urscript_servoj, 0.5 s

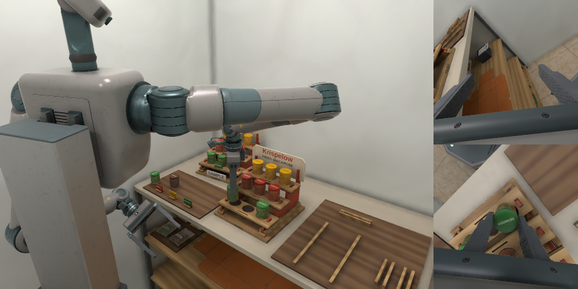R joints 90 56 -119 131 -110 68 -32, 426 -280 1023, 0 1 -100, 93 36 0, 47. L joints -24 2 -16 111 -121 84 -123, 209 -80 869, -15 -89 -44, -78 38 -50, 128. Torso joints 918. Base. Camera -538 -611 1629, 85 35 -38, 37 -93 -2
servoj([1.5647, 0.9740, -2.0723, 2.2851, -1.9249, 1.1908, -0.5550]) # right
rq_move(162) # right
servoj([-0.4188, 0.0315, -0.2831, 1.9435, -2.1100, 1.4576, -2.1530]) # left
rq_move(0) # left
set_torso([0.918])
set_base([0.000, 0.000, 0.0000])

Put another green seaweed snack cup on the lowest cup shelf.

servoj([1.5979, 1.1377, -2.1526, 2.2568, -1.9408, 1.1401, -1.0492]) # right
rq_move(172) # right
servoj([-0.4173, 0.0322, -0.2819, 1.9408, -2.1085, 1.4575, -2.1542]) # left
set_base([0.000, 0.000, -0.0002])
